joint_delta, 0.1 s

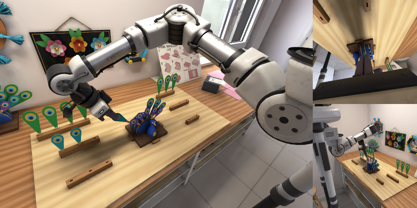R joints 3 108 -112 97 -76 101 -3, 643 221 150, 1 -56 -83, 100 0 1, 1. Torso joints 628. Base. Camera 235 367 527, 61 -52 -59, -60 -80 8

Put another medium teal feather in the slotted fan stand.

R477492473488499528505499 B500500500
